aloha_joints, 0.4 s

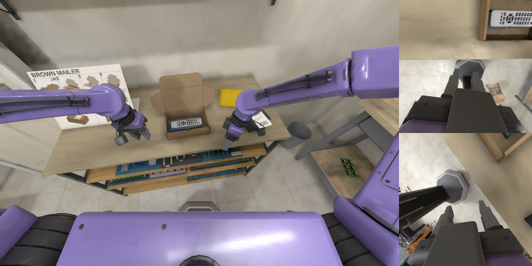R joints 142 19 25 117 -11 -47 -27, 407 -117 978, -15 22 -96, 92 -32 -22, 61. L joints 157 49 22 129 -44 -67 67, 403 228 1031, 5 -9 -99, -1 -100 9, 30. Torso joints 794. Base. Head 0 57. Camera 120 1 1496, 54 0 -84, 0 -100 0
[2.737, 0.859, 0.389, 2.259, -0.766, -1.162, 1.161, 0.32, 2.483, 0.335, 0.436, 2.046, -0.197, -0.826, -0.463, 0.65, 0.794, 0.000, 0.000, 0.000, 0.000, 1.001]

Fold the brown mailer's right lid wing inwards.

[2.737, 0.859, 0.389, 2.259, -0.765, -1.163, 1.161, 0.32, 2.233, 0.713, 0.704, 1.972, -0.797, -0.581, 0.045, 0.65, 0.794, 0.000, 0.000, 0.000, 0.002, 0.999]
